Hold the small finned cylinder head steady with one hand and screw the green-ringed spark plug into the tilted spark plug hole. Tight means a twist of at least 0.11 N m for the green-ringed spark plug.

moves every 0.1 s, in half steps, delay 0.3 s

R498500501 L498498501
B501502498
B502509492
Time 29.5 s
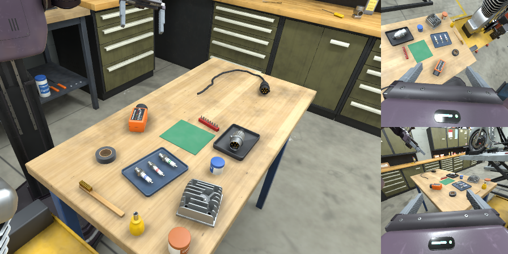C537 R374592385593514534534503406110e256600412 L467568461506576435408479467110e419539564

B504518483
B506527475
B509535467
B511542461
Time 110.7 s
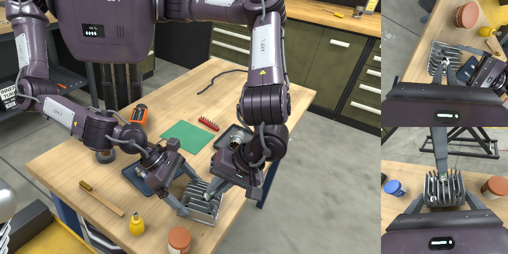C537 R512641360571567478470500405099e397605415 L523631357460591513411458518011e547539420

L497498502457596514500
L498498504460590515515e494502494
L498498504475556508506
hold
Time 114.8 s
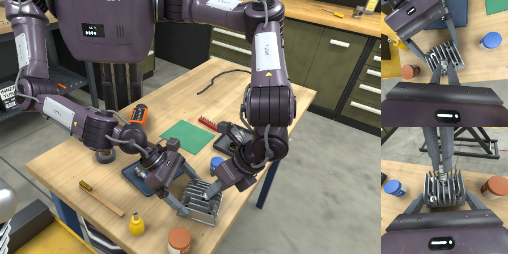C537 R512641360571567478470500405099e397604415 L523631357460591513572523566017e547544420

hold
L498498504496508500500
L498498504482540506500
L498498504467576510500e488480491
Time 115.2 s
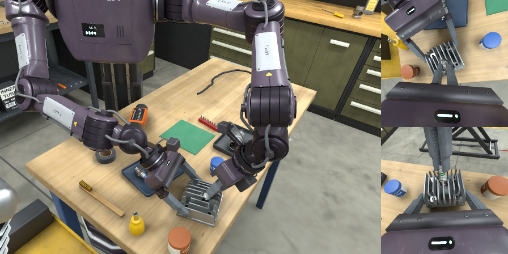C537 R512641360571567478470500405099e397604415 L523631357460591513572523566011e548544420

L498498504459594513500
L498498504457596514500
L498498504457596514500
L498498504456596512500e489494493
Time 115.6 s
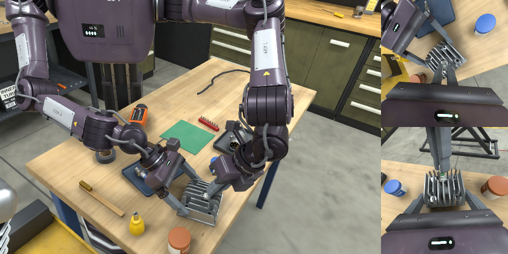C537 R512641360571567478470500405099e397605415 L523631357459590513591538519011e547541420

L498498504456594512500e495504496
L498498504457594514500
L499498503457596514500e493504492
L499498503456596512500
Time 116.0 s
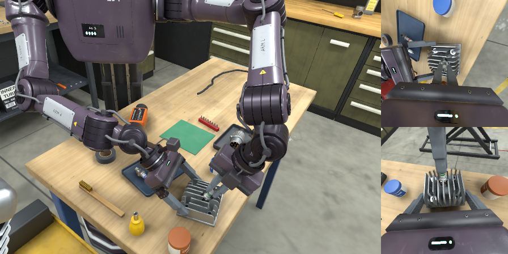C537 R512641360571567478470500405099e397605415 L522631357460591513577541451011e547539420

L499498503456596512500e494502494
L499498503457596514500e492508491
L497498502457596514500e489508490
L497498502456598512500e493504492
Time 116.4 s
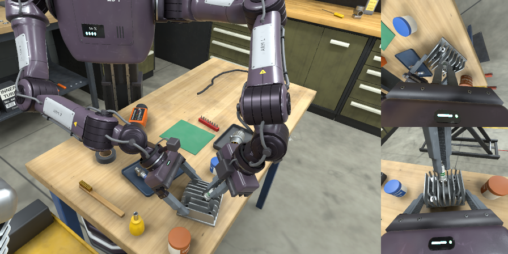C537 R512641360571567478470500405099e397605415 L523631357460591513509518402011e547538421

L495498503456598512500
L496498505457596514500e494504494
L498498504457596514500e493510492
L499498503457596514500
